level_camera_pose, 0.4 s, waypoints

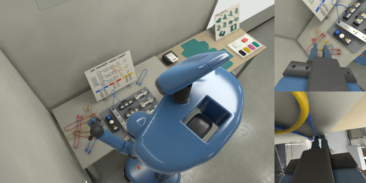R 521 1566 1016, 53 61 -59, 74 0 67, 12. L -248 1285 567, -21 74 64, 81 50 -30, 22. Base. Camera 1586, 3 85 53, 100 -4 0
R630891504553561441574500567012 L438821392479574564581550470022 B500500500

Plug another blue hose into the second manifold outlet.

R632869513577558474553464577000
